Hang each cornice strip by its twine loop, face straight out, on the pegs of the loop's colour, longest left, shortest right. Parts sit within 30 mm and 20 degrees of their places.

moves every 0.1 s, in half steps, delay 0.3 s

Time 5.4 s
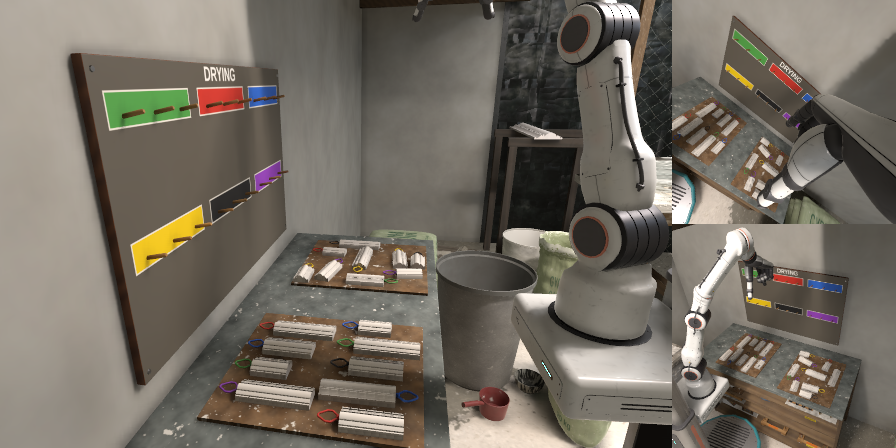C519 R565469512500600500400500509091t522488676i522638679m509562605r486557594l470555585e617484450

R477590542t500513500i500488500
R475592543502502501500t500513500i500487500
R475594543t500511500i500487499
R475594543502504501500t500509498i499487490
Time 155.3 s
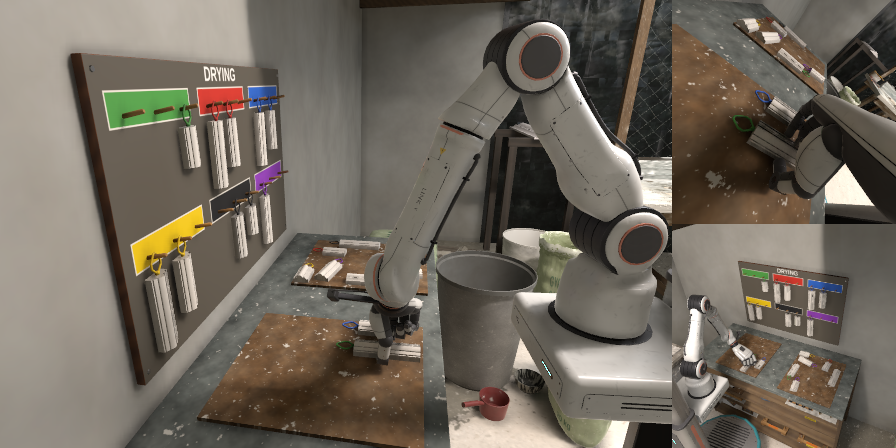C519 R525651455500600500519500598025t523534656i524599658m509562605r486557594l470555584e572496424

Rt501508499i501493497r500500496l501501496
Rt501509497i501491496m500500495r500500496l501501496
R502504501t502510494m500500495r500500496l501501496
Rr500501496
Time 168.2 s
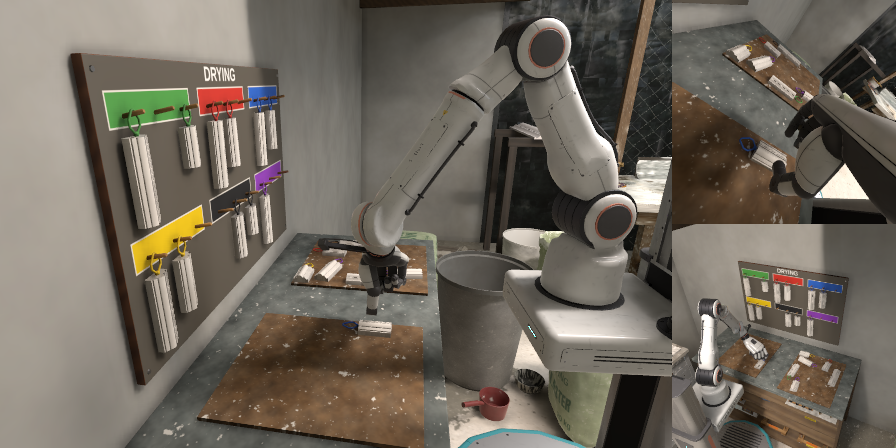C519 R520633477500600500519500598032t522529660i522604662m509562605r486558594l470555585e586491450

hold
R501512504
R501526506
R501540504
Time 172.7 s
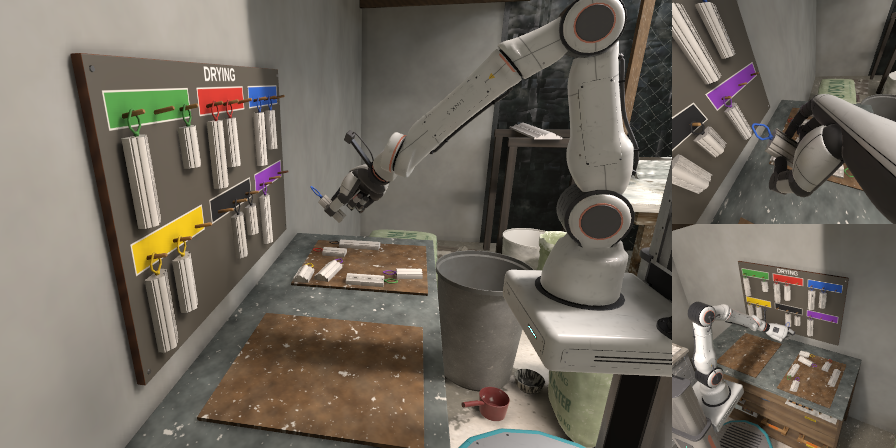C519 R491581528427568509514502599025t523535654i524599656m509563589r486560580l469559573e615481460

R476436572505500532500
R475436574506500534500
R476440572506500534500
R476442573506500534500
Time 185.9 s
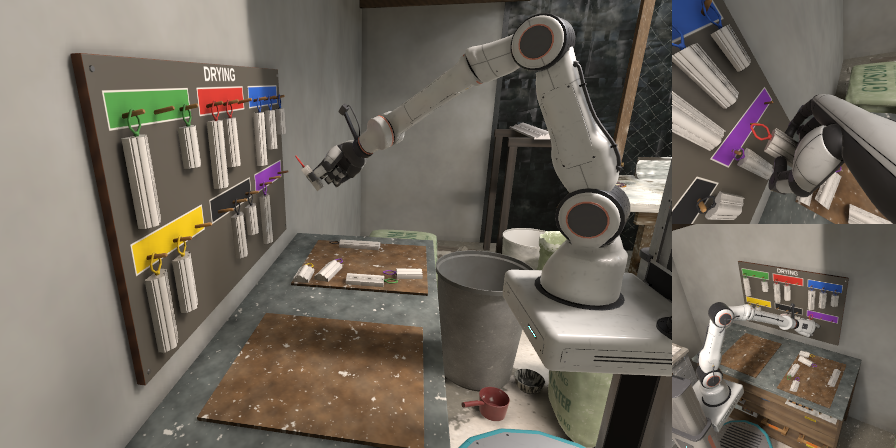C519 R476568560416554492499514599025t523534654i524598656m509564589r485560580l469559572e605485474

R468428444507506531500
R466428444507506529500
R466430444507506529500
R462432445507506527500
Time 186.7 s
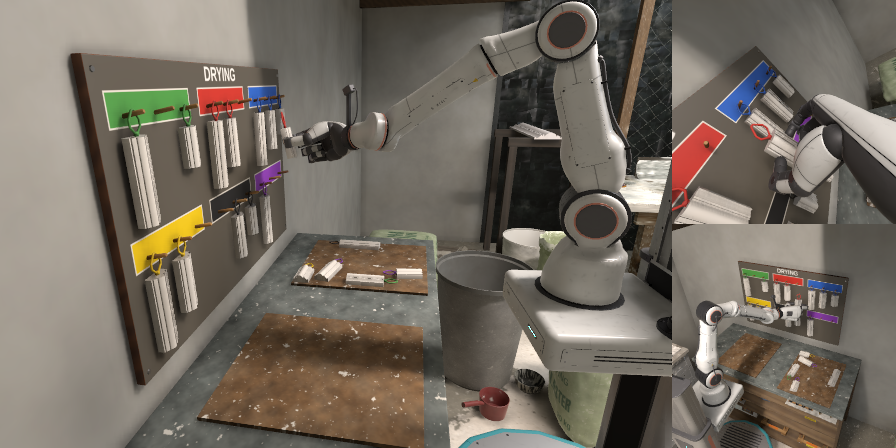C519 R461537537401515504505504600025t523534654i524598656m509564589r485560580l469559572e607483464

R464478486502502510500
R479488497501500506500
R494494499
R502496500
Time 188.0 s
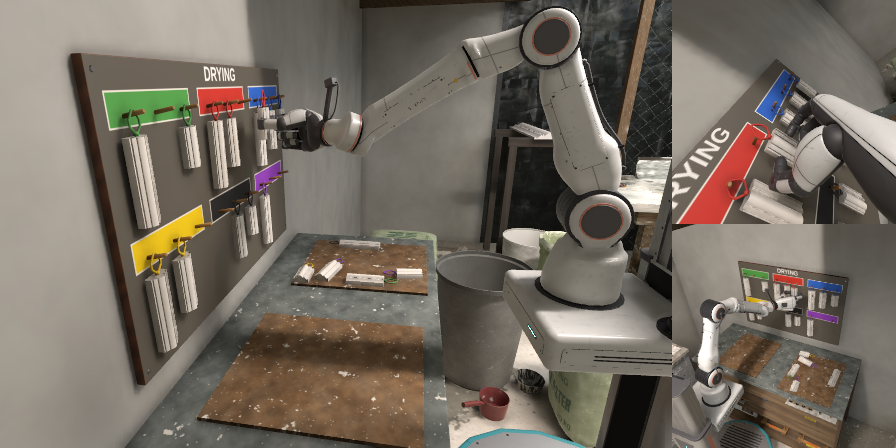C519 R450526530400500510510502599025t523534654i524598656m509564589r485560580l469559572e599486464

R467500508
R466500506502500500500
R468504505
R472510505
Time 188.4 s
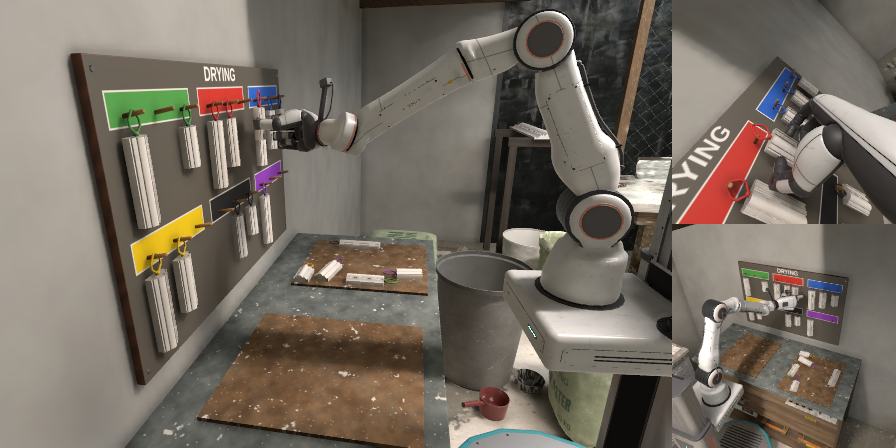C519 R445526531400500510510502599025t523534654i524598656m509564589r485560580l469559572e595487465

R481516505
R490520502
R498512500
hold
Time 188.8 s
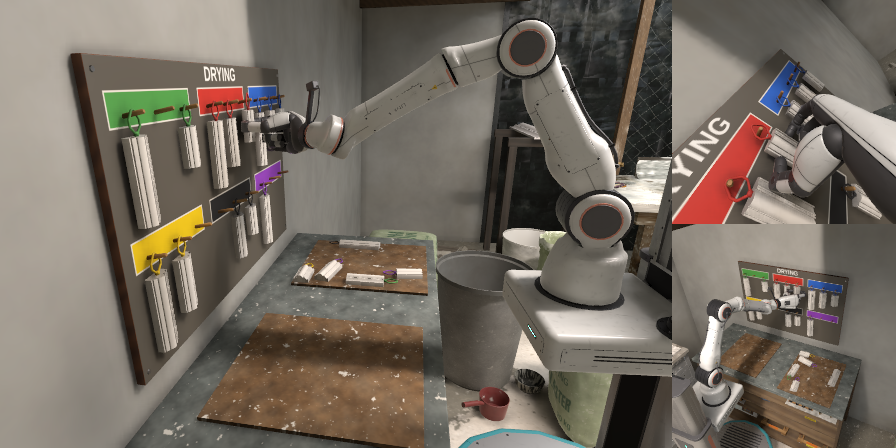C519 R438529532400500510510501600025t523534654i524598656m509564589r485560580l469559572e589491467

hold
hold
Rt501504499i501496499
Rt500501500i500499500
Rt500499500i500501500
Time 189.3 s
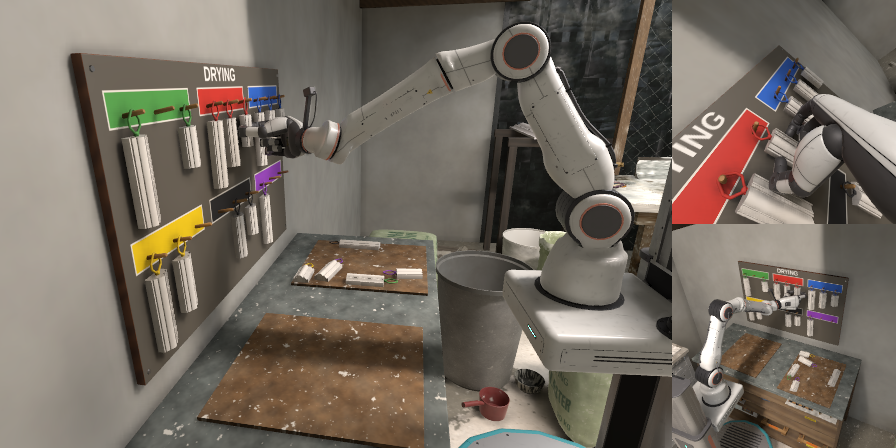C519 R438531532400500510510501600025t523534654i524598656m509564589r485560580l469559572e588491467

Rt500498500i500501500
Rt500498500i500502501
Rt499498501i499502502
hold
Rt500499501m500499505r500498503l500499502
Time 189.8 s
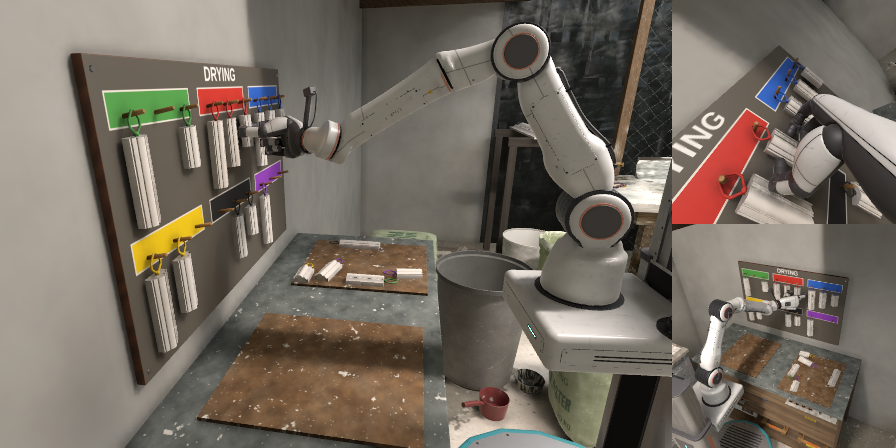C519 R438530532400500510510501599029t523532655i524600657m509564589r485560580l469559572e588491467

Rt500500501m500499508r500497509l501497508
Rm500499508r500500507l501498505
R504498499m500500509r500499504l502497505
R506498501m500500508r500500503l501498504
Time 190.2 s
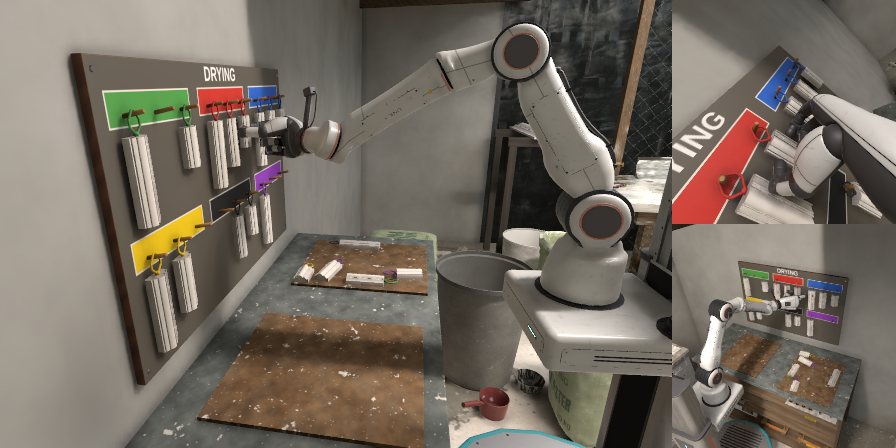C519 R438530532400500510510501600031t523530656i523602658m509562594r486558583l469558575e588491467

R506498501m500500506
Rr500500503
Rr500500503l501500502
Rr500500503
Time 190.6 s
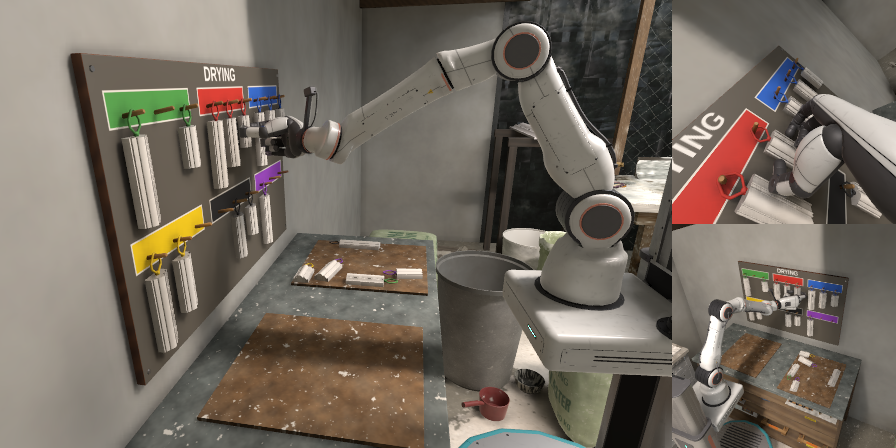C519 R438531532400500510510501599030t522531656i523602658m509562604r486558589l470555581e588491467

Rl500501502
R512500497t499498504i499502503r500499502
R530502495500500498500
R552508496501500494500t500499502
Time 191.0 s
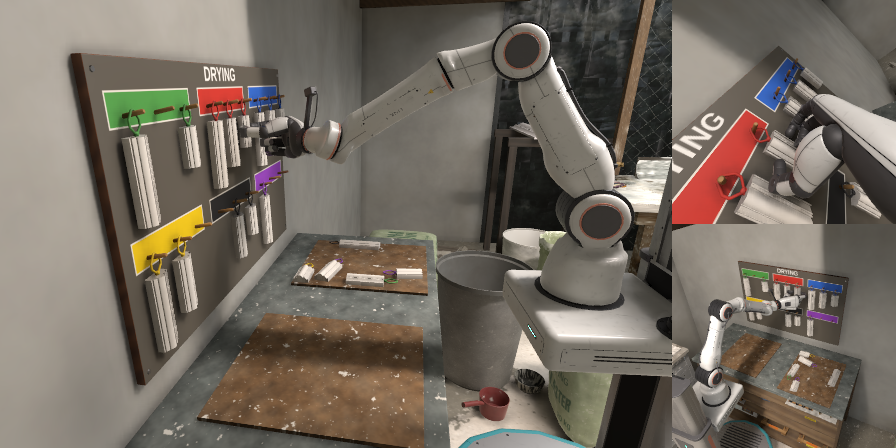C519 R438531532400500510510501599030t522531656i523602658m509562605r486558593l470555584e588491467

R572518499499500488500t500500501
R583528503498500484500
R590538505497498478500
R591548509498498474500
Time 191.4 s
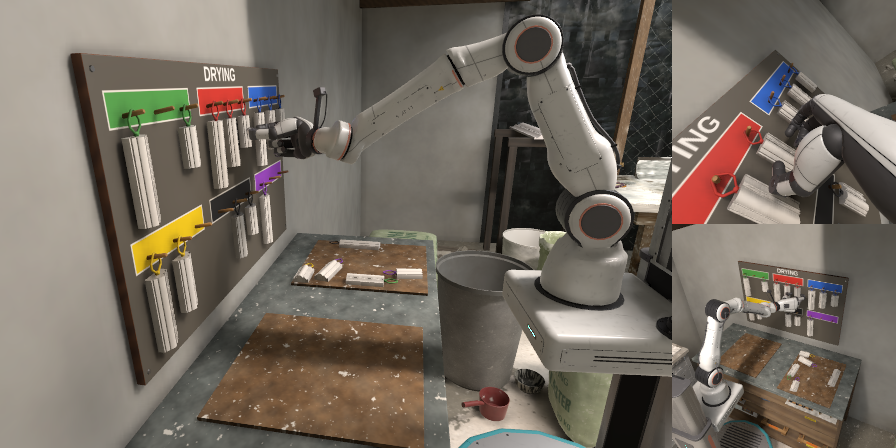C519 R448533531401505510510500599033t522529660i522604661m509562605r486557594l469555584e596487465

R587550512497498472500
R586554514497500472500
R586556514497500470500
R584560515496498468500
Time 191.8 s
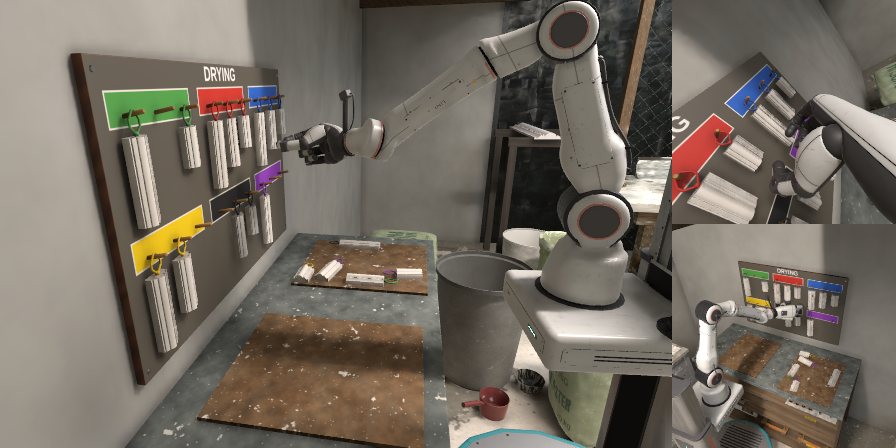C519 R467544533403522509509500600033t522529661i522604661m509562605r486557594l469555584e610482463

R580560516498498467500
R578562518498500467500
R576562519498500467500
R576564517496500466500
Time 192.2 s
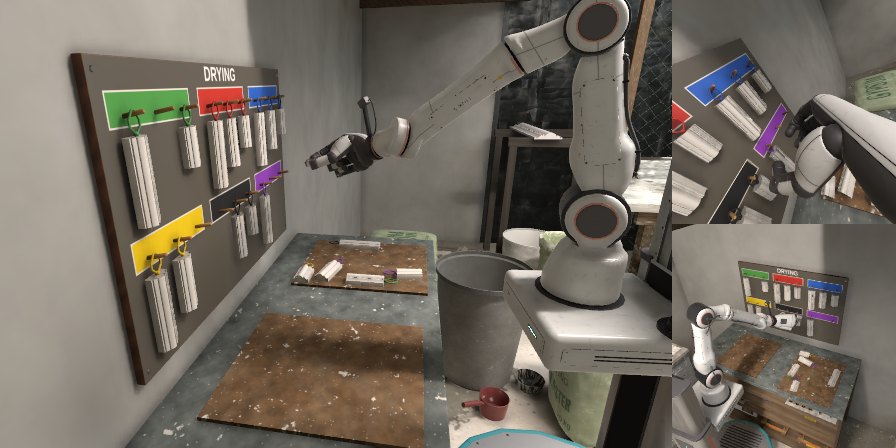C519 R485558537410543508508500600033t522529661i522604661m509562605r486557594l469555584e620480460

R575566519496500466500
R573566520498498466500
R571568520498498466500
R570570518496500466500
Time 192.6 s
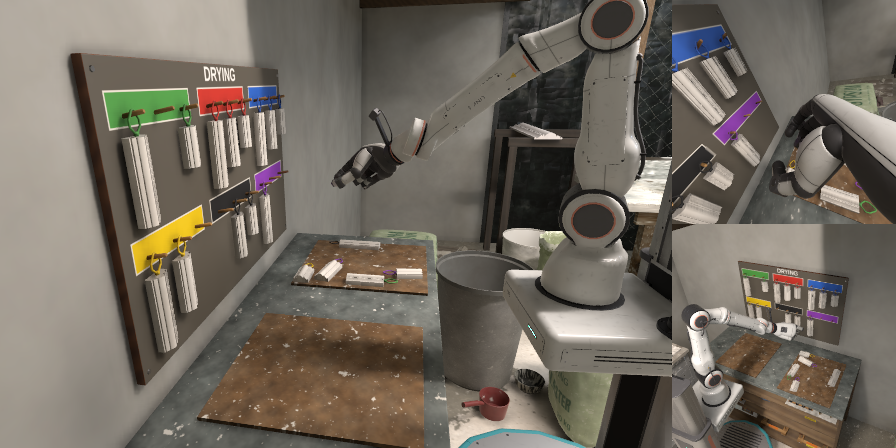C519 R502573541423564507508499600033t522529661i522604661m509562605r486557594l469555584e625480458

R568572519498500466500
R566572519498500466500
R568574519498500466500
R566574519498498466500
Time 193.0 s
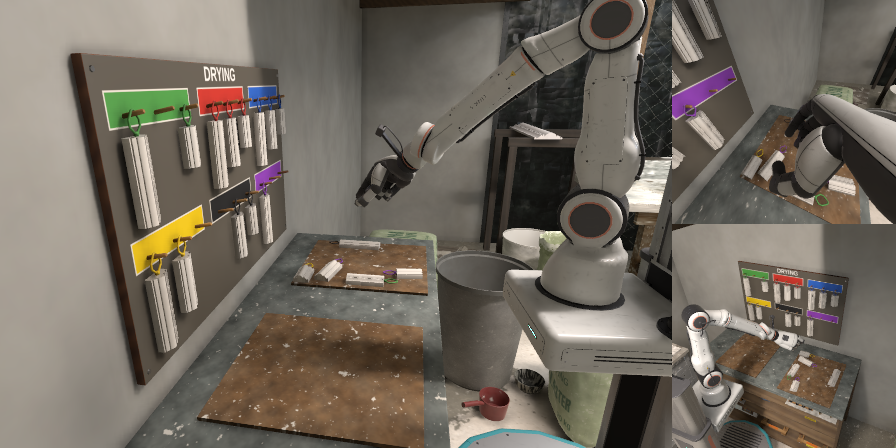C519 R518588545440580505507499600033t522529661i522604661m509562605r486557594l469555584e625480459

R564576520498498466500
R562574518498500467500
R560576519498500467500
R558576519498500467500
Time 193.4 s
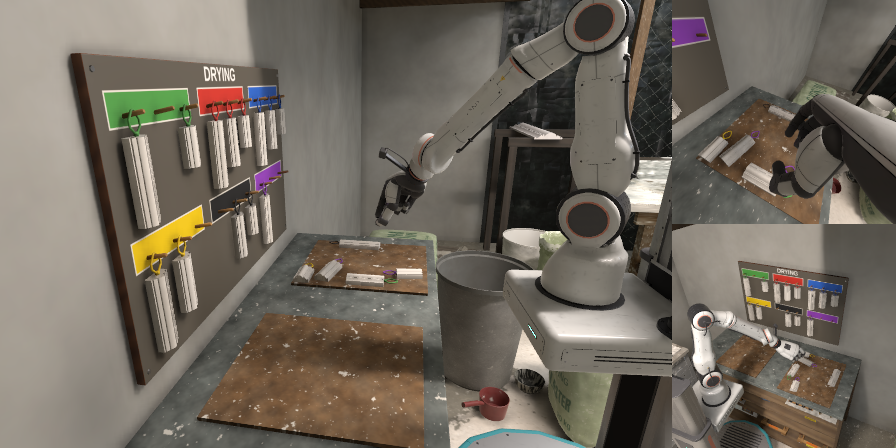C519 R533605549462592503505499600033t522529661i522604661m509562605r486557594l469555584e619481464

R558580519498500467500
R553580516499500471500
R544574514500498475500
R533564511500500482500
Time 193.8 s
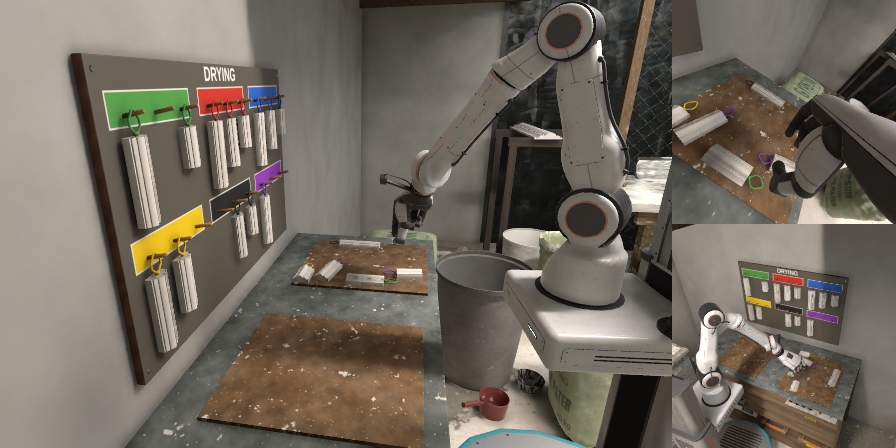C519 R547623554485599501505500600033t522529661i522604661m509562605r486557594l469555584e610484473

R520552506501500487500
R509532504
R502512501501500498500
R502500500
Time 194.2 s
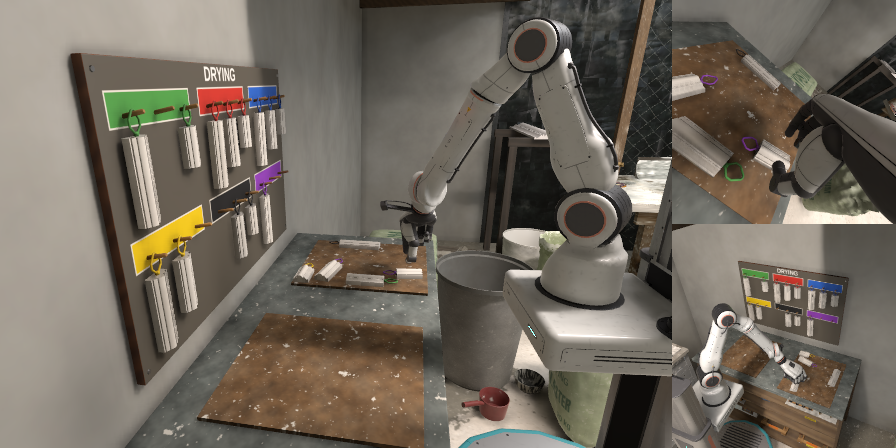C519 R555638556499600500504500600033t522529661i522604661m509562605r486557594l469555584e602489482

hold
hold
hold
hold
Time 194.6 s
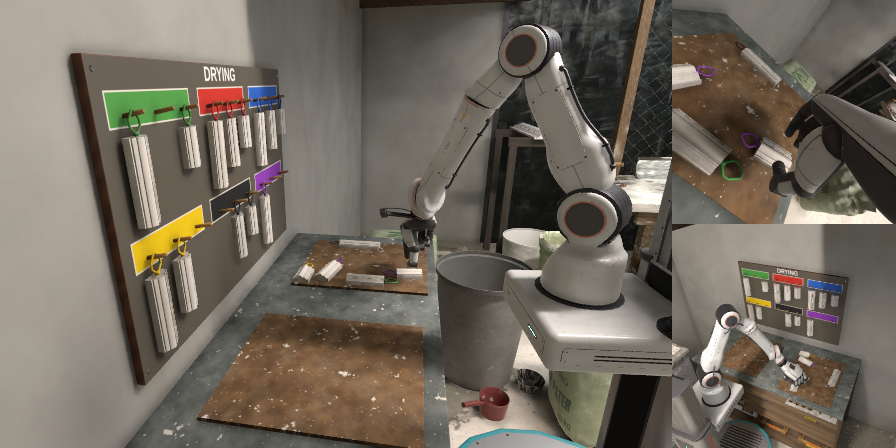C519 R555640556500600500504500600033t522529661i522604661m509562605r486557594l469555584e600490484

R500498498
hold
R500498498
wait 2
R498510499
R495524497
R495536497500502500500
R497538497
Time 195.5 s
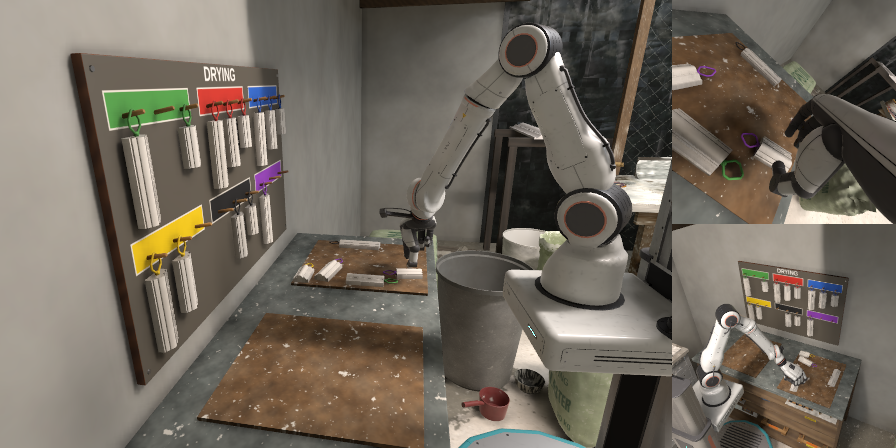C519 R555640556500600500504500600033t522529661i522604661m509562605r486557594l469555584e600490484

R500534498
R501526498
R502514500
hold
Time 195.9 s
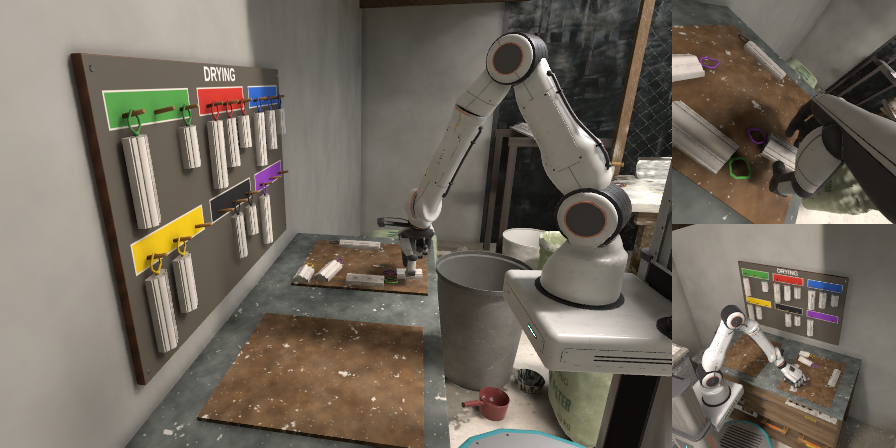C519 R554648556500600500505500600033t522529661i522604661m509562605r486557594l469555584e594494488

hold
Rt501503495i501497495
R500502500t502509494i502492495
R500504500t502512495i502489496
Rt500501501i500499501m500500499r500500499l501500499
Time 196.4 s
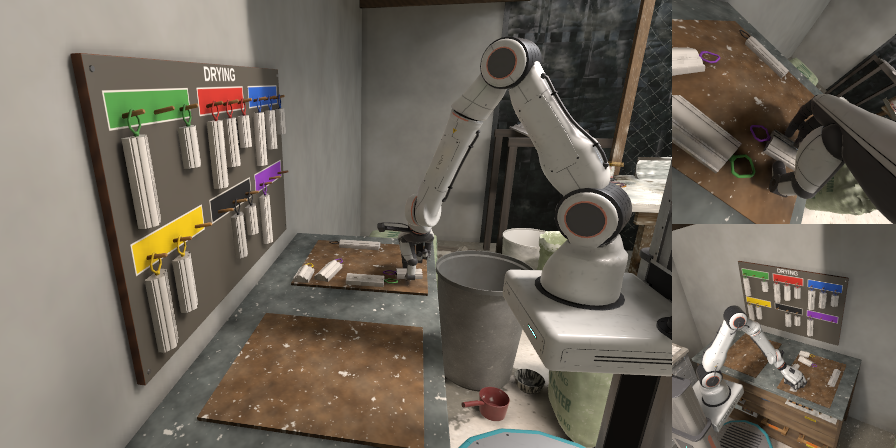C519 R554650556500600500505500600032t522530659i522603660m509562605r486557594l469555584e593495489

R501502498t500503501i500497500m500500496r500500496l501501496
Rt500506499i501494498m500500495
Rm500500495r500500496l501501496
Rt501509496i501491496m500500496r500500496l501501497
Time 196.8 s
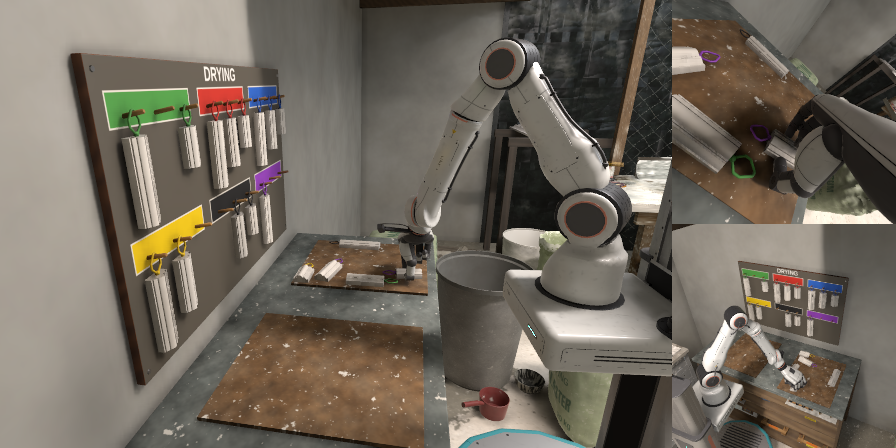C519 R554651556500600500505500600026t523534657i523599658m509562603r486557593l470556583e593496490

Rm500500496r500500496l501501497
Rm500500496r500501496l500501497
R500496500i501492497m500500496r500501496l500501497
R498480500m500500496r500501496l500501497
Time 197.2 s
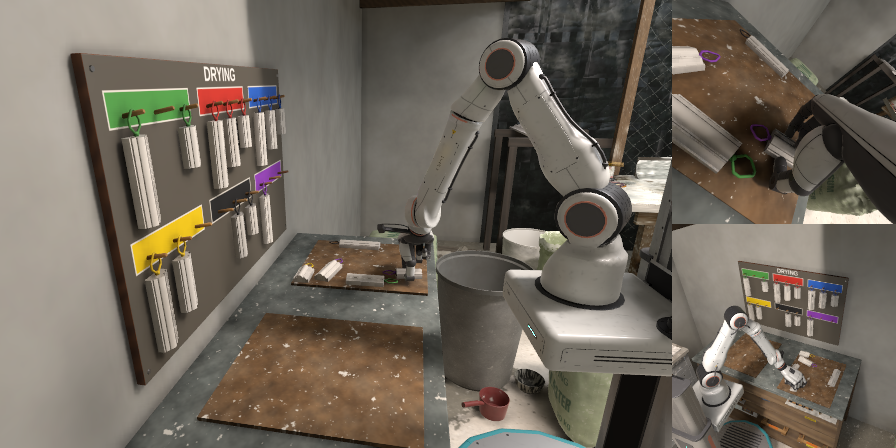C519 R554651556500600500505500600024t523534655i524598656m509562597r486557587l470557578e593496490

R495460503501500504500m500500496r500501496l500501497
R489442507501502514500
R484434512502502524500m500501497r499502498l500501498
R478434518504502532500
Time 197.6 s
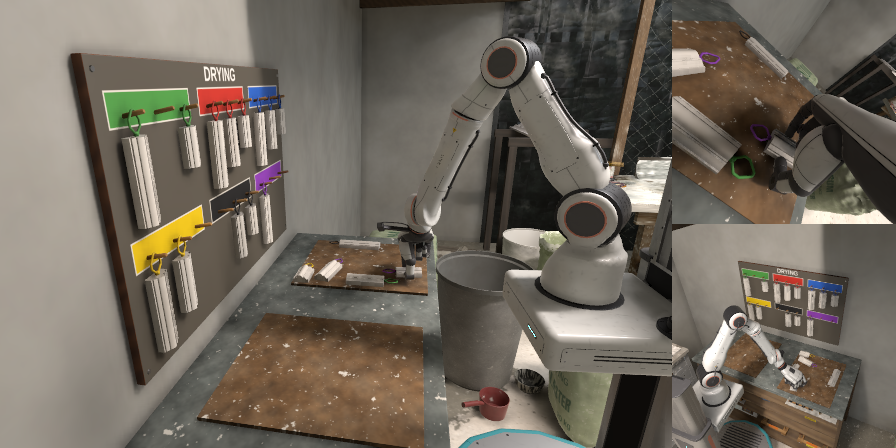C519 R553647556499600501505499600024t523534655i524598656m509562592r486558582l470559574e595494488

R471436523504502536500
R465440525504502536500m500501500r500502499
R461442528504504534500
R457446527504504532500
